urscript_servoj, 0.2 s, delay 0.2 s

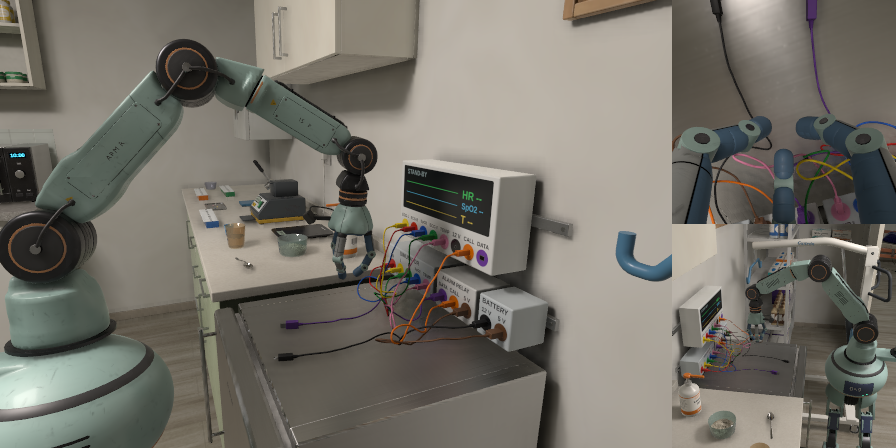R joints 95 36 87 11 62 -53, -49 -544 160, 5 6 -100, 66 -75 -1, 25, tips 0 -21 147, 17 10 146, -18 10 146. Torso joints 281. Base. Camera -850 -195 483, 90 -36 -24, -37 -93 0
servoj([1.6665, 0.6234, 1.5154, 0.1941, 1.0885, -0.9187])
rq_move(210)
set_thumb([0.000, -0.021, 0.147])
set_index([0.017, 0.010, 0.146])
set_middle([-0.018, 0.010, 0.146])
set_torso([0.281])
set_base([0.000, 0.000, 0.0000])

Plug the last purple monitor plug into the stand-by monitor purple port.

servoj([1.6118, 0.7217, 1.4430, 0.1831, 1.3066, -1.2835])
rq_move(209)
set_middle([-0.019, 0.011, 0.146])
